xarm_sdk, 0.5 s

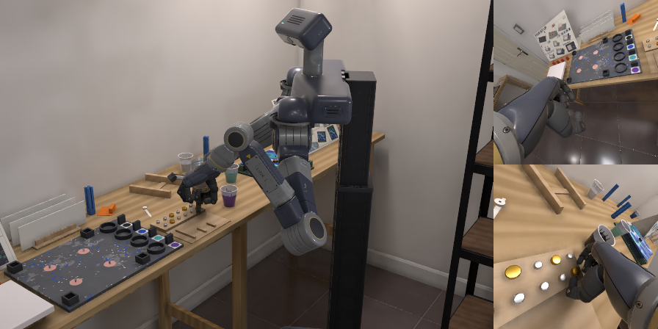R 433 -119 11, 0 0 -100, 20 -98 0, 17, tips 17 25 107, 17 70 107, 6 44 74, -10 40 66, -22 39 60. L 322 381 273, 0 0 -100, -100 0 0, 15, tips 17 -26 107, 17 -68 108, 6 -44 74, -10 -40 66, -21 -39 60. Base. Camera 24 1741 934, 11 -92 -36, -99 -12 0
right.set_servo_cartesian([433.3, -119.5, 11.4, -179.8, -0.1, 11.5])
right.set_gripper_position(151)
right.move_thumb(17.1, 24.6, 106.6)
right.move_index(17.0, 69.8, 107.5)
right.move_middle(6.2, 43.5, 74.0)
right.move_ring(-10.2, 39.9, 65.9)
right.move_little(-21.7, 38.8, 59.6)
left.set_servo_cartesian([322.2, 380.9, 273.3, 180.0, -0.2, -89.8])
left.set_gripper_position(133)
left.move_thumb(17.5, -25.9, 106.6)
left.move_index(17.1, -68.3, 107.6)
left.move_middle(6.3, -43.6, 73.8)
left.move_ring(-9.5, -40.0, 65.8)
left.move_little(-20.9, -38.8, 59.7)
base.move(0.0, 0.0, 0.0)

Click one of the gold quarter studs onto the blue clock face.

right.set_servo_cartesian([433.0, -118.9, 11.4, -179.9, 0.0, 11.5])
right.set_gripper_position(87)
right.move_thumb(17.1, 29.1, 106.6)
right.move_index(17.0, 65.3, 107.5)
right.move_middle(6.2, 43.3, 73.8)
right.move_ring(-10.3, 39.9, 65.8)
right.move_little(-21.5, 38.8, 59.7)
left.set_servo_cartesian([322.0, 381.0, 273.4, 180.0, -0.2, -89.8])
left.set_gripper_position(134)
left.move_thumb(17.4, -25.6, 106.6)
left.move_middle(6.3, -43.8, 73.3)
left.move_ring(-9.6, -39.9, 65.7)
left.move_little(-20.6, -38.8, 59.7)
base.move(0.0, -0.1, 0.0)
